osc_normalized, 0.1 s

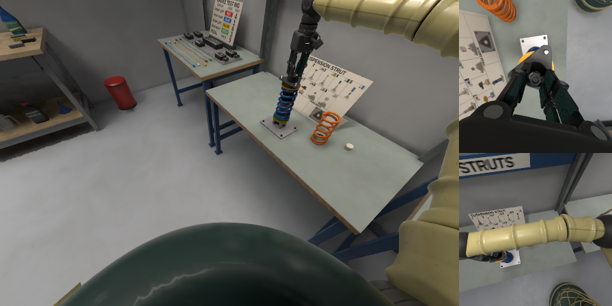R 895 -246 323, 0 0 -100, -22 98 0, 28. Base. Camera 127 4 661, 63 4 -77, 6 -100 0

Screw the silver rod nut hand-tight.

[-0.002, -0.002, -0.002, 0.000, 0.000, -0.153, 0.49, 0.000, 0.000, 0.000]
